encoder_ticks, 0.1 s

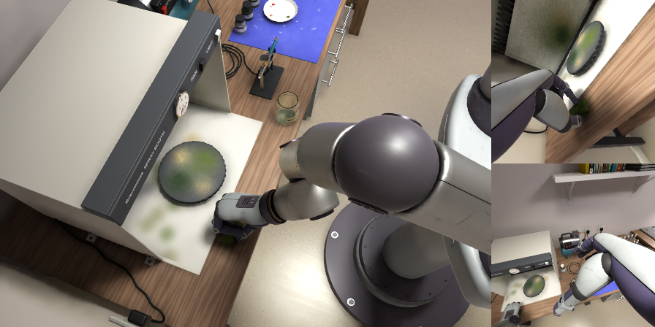R joints -38 -13 125 -55 52 113, 405 -186 503, 34 47 -82, 74 -67 -8, 106, tips 16 -12 136, 28 115 137, 5 116 138, -18 116 134. L joints -14 60 111 45 -49 -63, 550 160 17, 19 36 -91, -97 23 -11, 5, tips 16 -31 137, 24 -70 138, 6 -36 96, -11 -30 87. Camera 443 368 833, 12 -41 -90, -98 -17 -5
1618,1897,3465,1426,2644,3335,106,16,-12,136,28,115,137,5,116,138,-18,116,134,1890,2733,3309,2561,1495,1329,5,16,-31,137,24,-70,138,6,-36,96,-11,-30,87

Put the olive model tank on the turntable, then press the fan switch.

1618,1897,3465,1426,2644,3335,106,16,-12,136,28,115,137,6,116,138,-18,116,134,1890,2733,3308,2562,1496,1328,0,17,-41,134,23,-59,134,5,-34,91,-11,-29,82
